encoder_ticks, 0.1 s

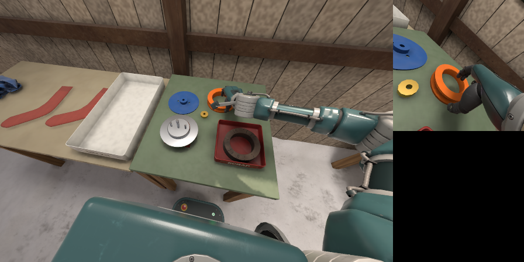R joints 84 41 -104 110 21 -53 83, 600 -33 904, 31 9 -95, 91 25 32, 72, tips 15 3 124, 23 90 125, 7 90 125, -10 40 66, -21 39 60. Torso joints 677. Base. Camera 121 11 1384, 51 11 -85, 20 -98 0
2998,2515,869,3300,2284,1441,2996,72,15,3,124,23,90,125,7,90,125,-10,40,66,-21,39,60,677,0,0,2048

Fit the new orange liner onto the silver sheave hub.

2997,2513,869,3302,2280,1435,2997,72,16,4,124,23,90,125,7,90,125,-10,40,66,-21,39,60,677,0,0,2048
